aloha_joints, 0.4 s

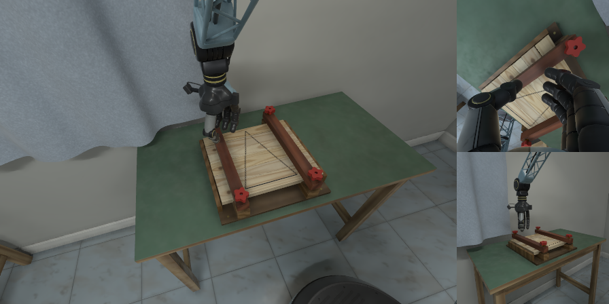R joints -35 47 -40 94 37 52 40, 773 98 935, 1 0 -100, 51 -86 0, 40, tips 0 -32 175, 30 30 178, 0 31 178, -30 31 178. Torso joints 504. Base. Camera 330 337 1385, 58 -34 -74, -56 -83 -5
[-0.613, 0.818, -0.706, 1.640, 0.645, 0.915, 0.696, 0.26, 0.000, -0.032, 0.175, 0.030, 0.030, 0.178, 0.000, 0.031, 0.178, -0.030, 0.031, 0.178, 0.504, 0.000, 0.000, 0.000]

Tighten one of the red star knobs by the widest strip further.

[-0.623, 0.637, -0.546, 1.871, 0.461, 0.758, 0.124, 0.26, 0.000, -0.032, 0.176, 0.030, 0.030, 0.178, 0.000, 0.030, 0.178, -0.030, 0.031, 0.178, 0.504, 0.000, 0.000, 0.000]
